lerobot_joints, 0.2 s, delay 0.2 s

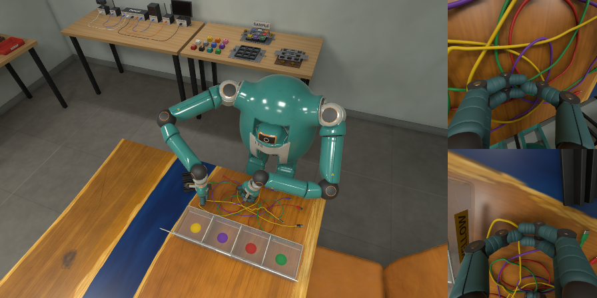R joints 71 66 -80 109 -105 68 43, 409 -240 773, -1 1 -100, -95 -32 0, 0, tips 0 -8 130, 12 2 131, -12 3 131. L joints 53 24 -60 108 54 -82 161, 319 -60 766, -5 -34 -94, -16 -93 34, 0, tips 0 6 128, 12 -2 129, -12 -2 129. Torso joints 469. Base. Camera 1056 182 2017, -60 -28 -75, -37 93 -4
{"right_j1.pos": 70.6, "right_j2.pos": 65.6, "right_j3.pos": -80.4, "right_j4.pos": 109.5, "right_j5.pos": -105.1, "right_j6.pos": 68.4, "right_j7.pos": 43.5, "right_grip.pos": 0, "right_thumb_x.pos": 0.0, "right_thumb_y.pos": -7.6, "right_thumb_z.pos": 130.0, "right_index_x.pos": 11.5, "right_index_y.pos": 1.9, "right_index_z.pos": 130.6, "right_middle_x.pos": -11.5, "right_middle_y.pos": 2.7, "right_middle_z.pos": 131.3, "left_j1.pos": 53.1, "left_j2.pos": 24.1, "left_j3.pos": -60.5, "left_j4.pos": 108.2, "left_j5.pos": 53.8, "left_j6.pos": -82.4, "left_j7.pos": 161.0, "left_grip.pos": 0, "left_thumb_x.pos": 0.0, "left_thumb_y.pos": 6.0, "left_thumb_z.pos": 128.2, "left_index_x.pos": 11.5, "left_index_y.pos": -2.0, "left_index_z.pos": 129.4, "left_middle_x.pos": -11.5, "left_middle_y.pos": -2.1, "left_middle_z.pos": 129.2, "t1.pos": 468.6, "forward.pos": 0.0, "left.pos": 0.0, "turn_left.pos": 0.0}

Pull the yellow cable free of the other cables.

{"right_j1.pos": 69.8, "right_j2.pos": 72.5, "right_j3.pos": -78.8, "right_j4.pos": 108.6, "right_j5.pos": -101.0, "right_j6.pos": 67.3, "right_j7.pos": 35.2, "right_grip.pos": 0, "right_thumb_x.pos": 0.0, "right_thumb_y.pos": -1.6, "right_thumb_z.pos": 125.9, "right_index_x.pos": 11.5, "right_index_y.pos": -1.3, "right_index_z.pos": 128.1, "right_middle_x.pos": -11.5, "right_middle_y.pos": -2.5, "right_middle_z.pos": 128.3, "left_j1.pos": 53.0, "left_j2.pos": 24.0, "left_j3.pos": -60.5, "left_j4.pos": 107.8, "left_j5.pos": 53.8, "left_j6.pos": -82.0, "left_j7.pos": 160.7, "left_grip.pos": 0, "left_thumb_x.pos": 0.0, "left_thumb_y.pos": 3.5, "left_thumb_z.pos": 126.8, "left_index_x.pos": 11.5, "left_index_y.pos": -0.7, "left_index_z.pos": 129.1, "left_middle_x.pos": -11.5, "left_middle_y.pos": -0.2, "left_middle_z.pos": 128.3, "t1.pos": 468.5, "forward.pos": 0.0, "left.pos": 0.1, "turn_left.pos": 0.0}
